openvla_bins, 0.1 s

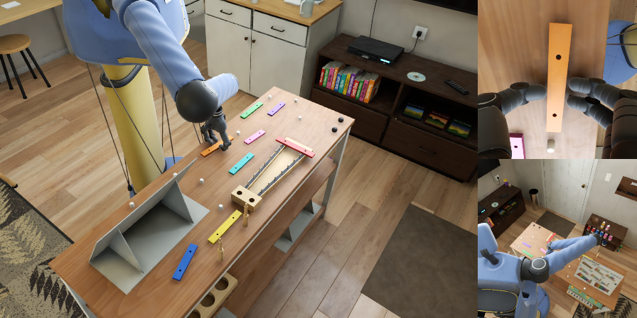R -99 -63 1674, -1 72 69, -70 -50 52, 31, tips 0 -27 159, 15 26 160, -15 26 160. Base. Camera 1131, 1 -72 -70

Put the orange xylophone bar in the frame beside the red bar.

128 128 128 128 128 128 48 128 131 128 128 126 128 128 126 128 128 128 128
